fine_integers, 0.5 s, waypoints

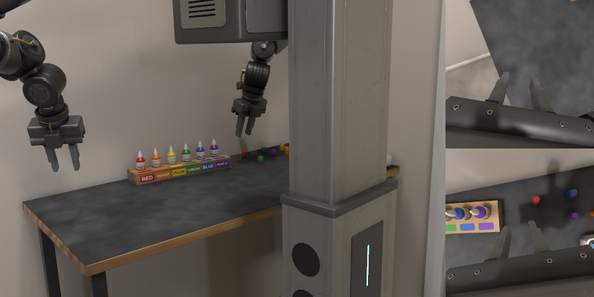R 512 -375 110, 35 -3 -93, -6 -100 0, 33. L 450 274 148, 29 -24 -93, -63 -78 0, 38. Base. Camera -593 719 425, 72 -65 -23, -68 -74 -4
51242,-37491,11042,30732,-932,5637,3314,44967,27374,14758,27943,-9921,5373,3778,0,0,0

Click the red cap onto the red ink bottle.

55042,-42314,7543,30460,-1685,6503,3314,44994,27384,14765,27943,-9921,5373,3778,-1,0,1
